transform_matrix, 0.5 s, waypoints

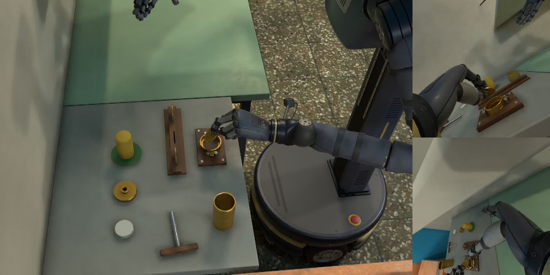R 601 -81 254, 7 96 -28, 91 -18 -38, 96, tips 15 -12 123, 21 106 124, 4 106 125, -13 107 122, -28 104 102. L 465 221 77, 79 -15 -60, -59 10 -80, 0, tips 15 -38 124, 24 -51 126, 7 -52 125, -10 -42 58, -22 -41 53. Camera 593 1014 1057, -8 -62 -78, -99 11 1
right matrix: 0.411 0.909 0.070 0.601 0.232 -0.179 0.956 -0.081 0.882 -0.377 -0.285 0.254; gripper: 0.096; thumb: 0.015 -0.012 0.123; index: 0.021 0.106 0.124; middle: 0.004 0.106 0.125; ring: -0.013 0.107 0.122; little: -0.028 0.104 0.102
left matrix: -0.183 -0.589 0.787 0.465 -0.983 0.099 -0.154 0.221 0.013 -0.802 -0.597 0.077; gripper: 0.000; thumb: 0.015 -0.038 0.124; index: 0.024 -0.051 0.126; middle: 0.007 -0.052 0.125; ring: -0.010 -0.042 0.058; little: -0.022 -0.041 0.053

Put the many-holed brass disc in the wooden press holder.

right matrix: 0.411 0.909 0.071 0.601 0.233 -0.180 0.956 -0.081 0.881 -0.376 -0.285 0.253
left matrix: -0.181 -0.581 0.793 0.463 -0.983 0.103 -0.149 0.223 0.005 -0.807 -0.590 0.073; thumb: 0.016 -0.044 0.122; index: 0.023 -0.048 0.124; middle: 0.006 -0.049 0.123; little: -0.021 -0.041 0.053
